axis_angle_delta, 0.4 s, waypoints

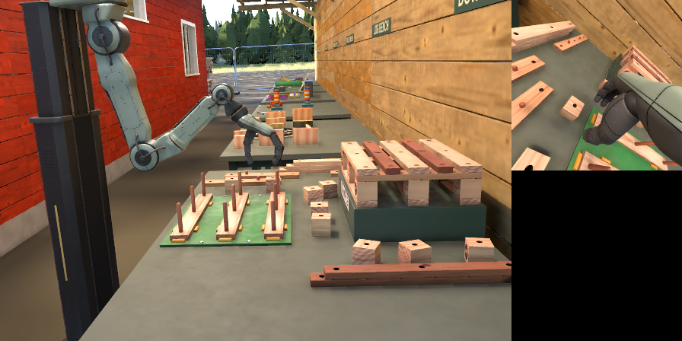R 557 113 130, 0 0 -100, 98 18 0, 68, tips 19 13 149, 27 100 150, 5 99 150, -17 99 146. Base. Camera 946 -1457 459, -25 94 -22, 97 25 -5

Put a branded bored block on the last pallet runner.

position: 2.4 4.3 -3.5; rotation: 0.58 -0.49 -0.65 0.5; gripper: 6.8; thumb: 0.0 0.0 0.0; index: 0.0 0.0 0.0; middle: 0.0 0.0 0.0; ring: 0.0 0.0 0.0
base: 0.0 0.0 0.0
